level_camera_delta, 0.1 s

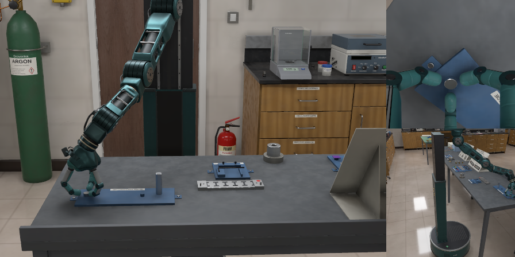R -328 627 1330, 0 100 0, 93 0 37, 31, tips 0 -24 136, 21 12 136, -21 12 136. Base. Camera 640, 0 30 96, 100 0 0

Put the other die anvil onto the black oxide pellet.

R500500500500500500494t500506500i496498500m504498500 B500500500
